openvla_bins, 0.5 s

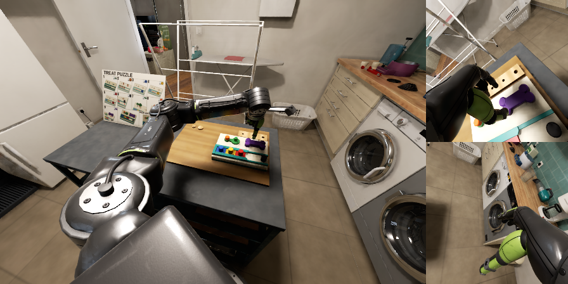R 473 147 76, 0 74 67, 71 -47 53, 96, tips 15 -12 123, 21 106 124, 4 106 125, -13 107 122, -28 104 102. L 188 -45 634, 1 74 67, -31 64 -70, 31, tips 15 -15 124, 15 -78 126, 7 -44 68, -10 -41 59, -22 -41 53. Base. Head 45 42. Camera 505, 0 -74 -67

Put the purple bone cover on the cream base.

127 127 128 128 128 128 255 128 128 128 128 128 128 128 128 128 128 128 128 128 128 128 68 81 114 128 164 163 129 128 127 128 128 128 128 128 128 131 128 128 129 128 129 132 128 128 128 128 128
